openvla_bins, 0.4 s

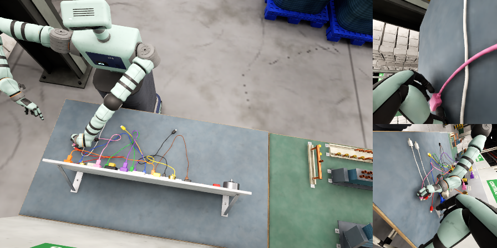R -856 -46 1160, -21 74 63, 94 32 -6, 60, tips 13 -10 103, 13 88 104, 6 37 62. L -693 125 1289, -42 61 67, 68 70 -22, 19, tips 13 -17 90, 14 -61 91, 5 -37 62. Base. Camera 1290, 6 -35 -93

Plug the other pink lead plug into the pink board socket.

128 128 128 128 128 128 189 128 128 128 128 128 128 128 128 128 128 128 130 128 130 131 0 130 109 121 131 145 120 128 128 126 128 128 128
